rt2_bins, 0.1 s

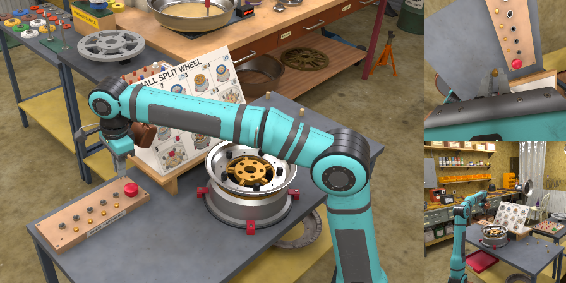R 557 507 182, 0 1 -100, 99 14 0, 13. Base. Camera -378 736 986, 70 -38 -60, -46 -89 2

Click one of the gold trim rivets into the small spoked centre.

0 128 106 128 127 128 121 236 128 128 128
